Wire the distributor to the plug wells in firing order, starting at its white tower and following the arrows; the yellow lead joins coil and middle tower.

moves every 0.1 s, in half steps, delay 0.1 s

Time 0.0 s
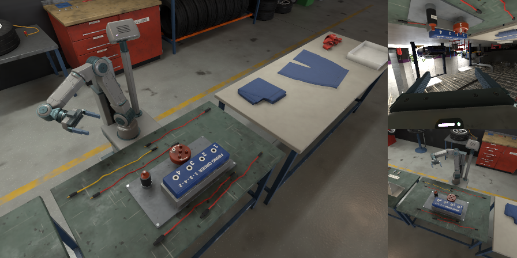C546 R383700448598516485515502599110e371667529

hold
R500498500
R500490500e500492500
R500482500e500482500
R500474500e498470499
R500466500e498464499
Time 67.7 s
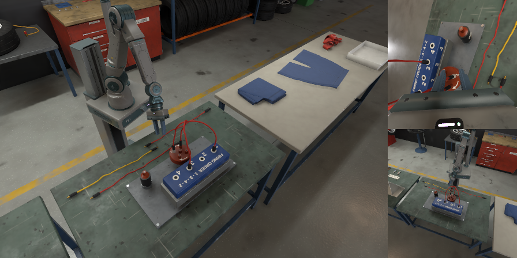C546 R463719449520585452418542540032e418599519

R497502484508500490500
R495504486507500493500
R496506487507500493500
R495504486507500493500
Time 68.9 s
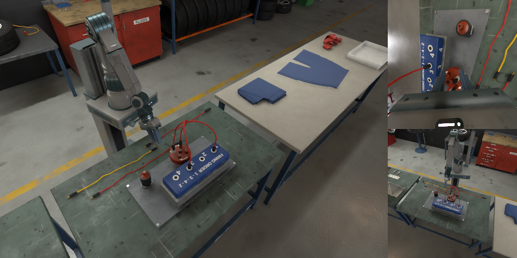C546 R459722440534588468426546549032e397601495

R481518490518502490500
R472526493523502487500
R465532497526502484500
R461536511531502483500
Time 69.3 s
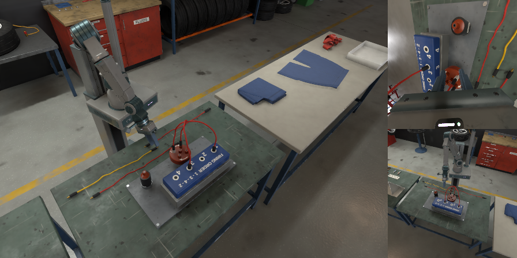C546 R455726439540589479431545556032e379609480

R460540525535504485500
R459542532539504486500
R463544539539502489500
R465544545539502492500e401600462
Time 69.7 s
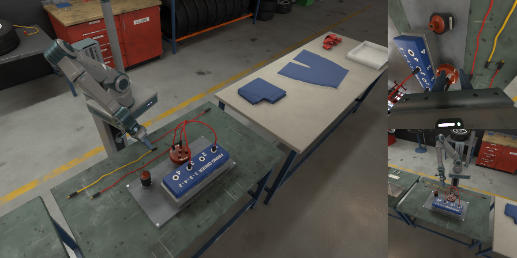C546 R446735444549587501436536568032e354628468

R466544549539502495500e414602470
R466544552540502496500e432592478
R469548555540504499500e453578480
R471554561538502503500e468568480
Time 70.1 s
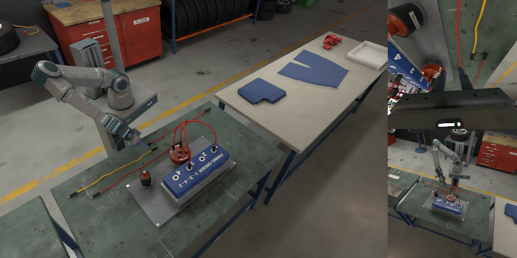C546 R439744454553581524439518577032e339647463

R475558562534502505500e484558479
R487558555521500503500
R498550542510500502500
R502528523
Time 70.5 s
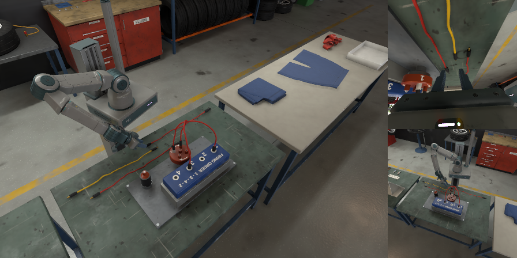C546 R435756466552576539439501579032e337657459

hold
hold
hold
R512522508
